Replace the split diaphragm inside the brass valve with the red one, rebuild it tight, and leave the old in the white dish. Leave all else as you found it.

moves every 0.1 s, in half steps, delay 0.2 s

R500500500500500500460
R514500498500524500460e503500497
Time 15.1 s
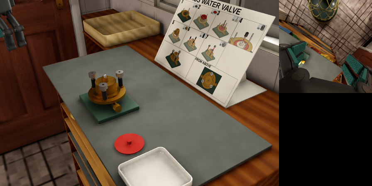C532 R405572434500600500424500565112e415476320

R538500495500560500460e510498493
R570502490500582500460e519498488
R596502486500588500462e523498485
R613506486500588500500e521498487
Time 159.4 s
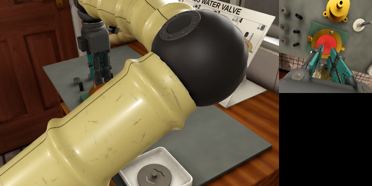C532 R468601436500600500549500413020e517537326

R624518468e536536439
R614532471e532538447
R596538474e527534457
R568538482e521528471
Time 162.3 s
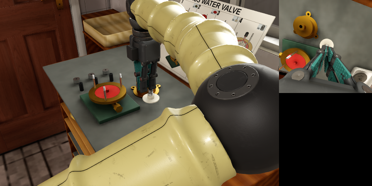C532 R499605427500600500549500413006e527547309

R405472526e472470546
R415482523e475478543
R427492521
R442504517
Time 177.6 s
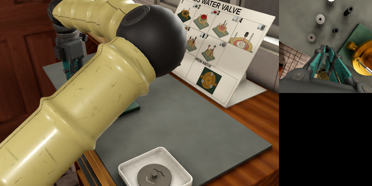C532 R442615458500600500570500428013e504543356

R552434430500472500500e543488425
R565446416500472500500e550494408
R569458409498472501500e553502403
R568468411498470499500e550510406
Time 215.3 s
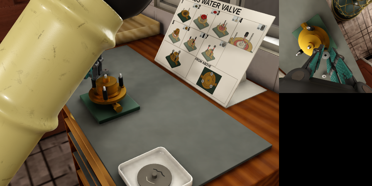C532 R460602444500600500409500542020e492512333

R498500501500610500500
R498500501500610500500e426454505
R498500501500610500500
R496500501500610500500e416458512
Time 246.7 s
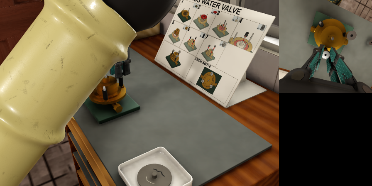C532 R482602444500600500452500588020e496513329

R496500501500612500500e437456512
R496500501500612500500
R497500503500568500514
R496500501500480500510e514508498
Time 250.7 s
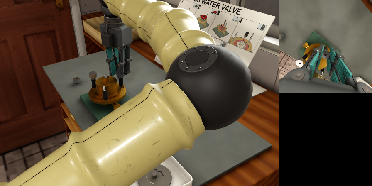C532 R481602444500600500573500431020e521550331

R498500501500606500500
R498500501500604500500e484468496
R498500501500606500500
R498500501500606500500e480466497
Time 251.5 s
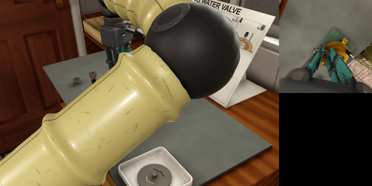C532 R481602444500600500430500429020e514535329

R498500501500610500500
R498500501500610500500e466456499
R498500501500610500500
R498500501500610500500e461456503
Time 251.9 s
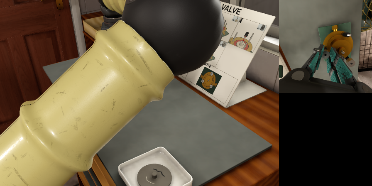C532 R481602444500600500400500503020e508526328

R498500501500612500500
R498500501500612500500e454454505
R498500501500610500500
R497500503500610500500e446454508
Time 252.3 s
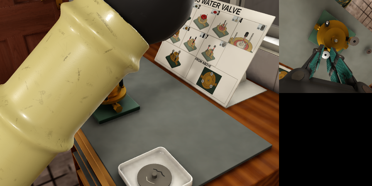C532 R482602444500600500435500576020e499516328

R497500503500610500500
R497500503500610500500e437456512
R497500503500610500500
R499500502500568500515
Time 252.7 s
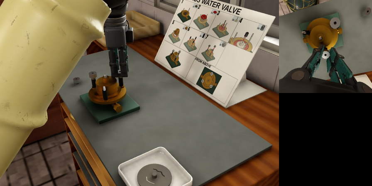C532 R482602444500600500513500599020e488506330

R496500501500482500510e512508499
R500500500499416498500e557536487
R506500498499392498500
R500498500500388500500e564546490
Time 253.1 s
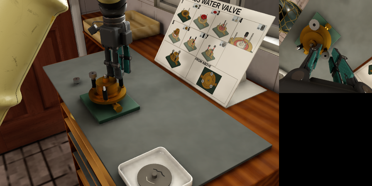C532 R481602444500600500550500586035e481502332

R496498501500390500500
R500502500500390500500e558550493
R502502499500390500500
R500500500500390500500e549550496
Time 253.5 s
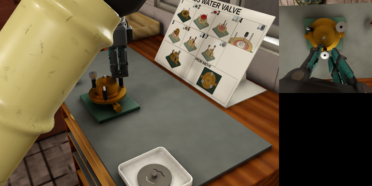C532 R481602444500600500471500596030e494511329

R498500501500390500500
R500502500500390500500e540548501
R500500500500388500500e538548501
R500500500500388500500e534546502
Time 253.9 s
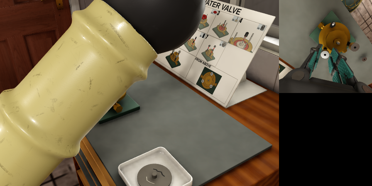C532 R481602444500600500410500543030e504522328

R500500500499390498500e530544502
R498500501499392498500
R498502501500394500500e524540503
R500500500500394500500
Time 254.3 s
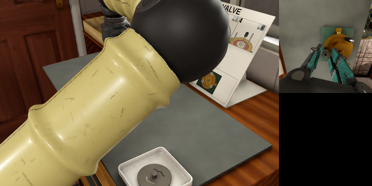C532 R481602444500600500408500462030e512532328

R502500499500394500500e522540504
R498500501500394500500
R498502501500396500500e518536505
R500500500500396500500e518536505
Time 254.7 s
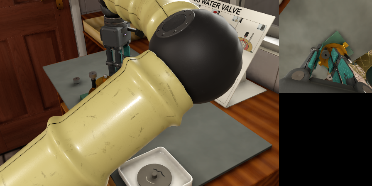C532 R482602444500600500463500407030e517540329

R499500498500394500500
R500500500500394500500e514532504
R498500501499396498500
R498502501500396500500e512534507
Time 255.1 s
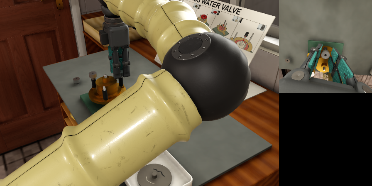C532 R481602444500600500540500409030e520547330

R498500501500394500500
R500500500500398500481e510530505
R500500500500430500500
R498502501500470500500
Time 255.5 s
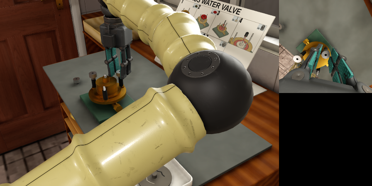C532 R481602444500600500593500464030e523554332

hold
hold
R500502500500544500500e497490497
R500502500500588500500e494480495
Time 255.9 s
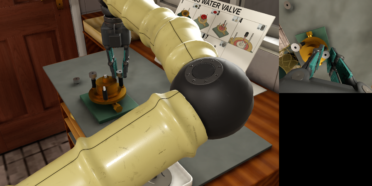C532 R481602444500600500600500496020e523556332

R500502500500606500500
R498500501500608500500e490470493
R498500501500606500500
R498500501500606500500e486470496
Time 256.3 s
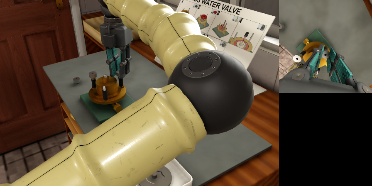C532 R481602444500600500585500447020e522552331

R498500501500606500500
R498500501500606500500e486468496
R498500501498606501500
R498500501498604501500e482466497
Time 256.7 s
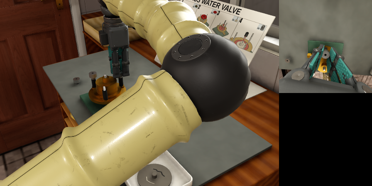C532 R481602444500600500521500402020e519545330

R498500501500606500500
R498500501500606500500e480466495
R498500501500606500500
R498500501500608500500e477462499
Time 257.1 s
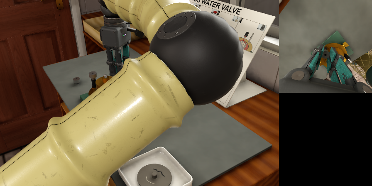C532 R481602444500600500445500416020e516538329

R498500501500610500500
R498500501500610500500e470458498
R498500501500612500500
R498500501500612500500e465458502
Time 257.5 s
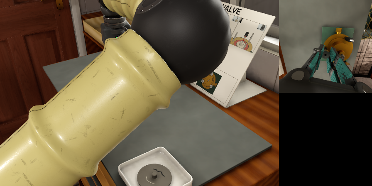C532 R481602444500600500402500482020e510529328

R498500501500610500500
R499500502501610502500e457454504
R499500502501612502500e456456505
R499500502500610500500
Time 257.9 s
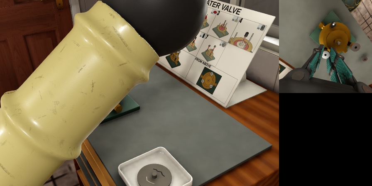C532 R481602444500600500421500561020e503520328

R499500502500610500500e446454508
R497500503500610500500
R499500502500568500515
R499500502500482500510e513510500
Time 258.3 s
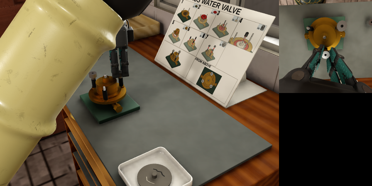C532 R482602444500600500492500600020e492510329

R498500501500416500500e552540493
R498500501500390500500
R499500502500386500500e557552496
R499500502500386500500
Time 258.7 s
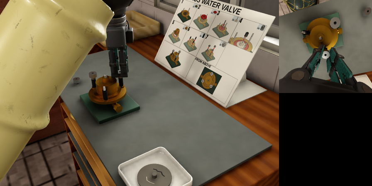C532 R482602444500600500493500600020e492510329

R502502499500388500500e549552496
R500500500500390500500
R498500501500390500500e541548498
R500500500500390500500
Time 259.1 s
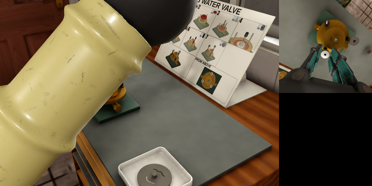C532 R481602444500600500420500561030e503520328

R500502500500388500500e534546501
R500500500500388500500e532546501
R500500500499392498500e528544502
R500500500500394500500
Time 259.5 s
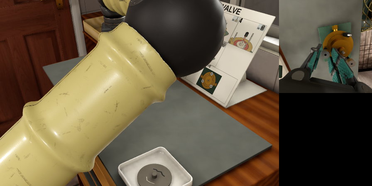C532 R481602444500600500402500482030e511530328

R498500501500394500500e522538504
R498500501500394500500
R498500501500394500500e520538505
R500500500500394500500
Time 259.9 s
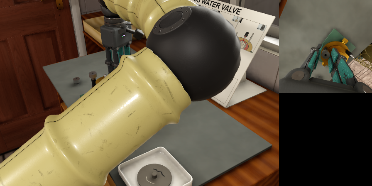C532 R481602444500600500445500416030e516539329

R500500500500396500500e516534504
R500500500502396499500
R500502500500394500500e514532504
R499500498499394498500e513534509
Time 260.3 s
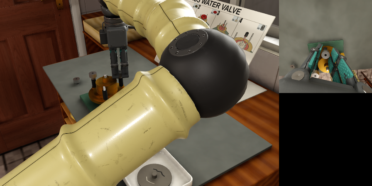C532 R481602444500600500521500402030e520546330

R498502501499396498500
R498500501500396500500e510530505
R498498501500398500481
R500500500500430500500
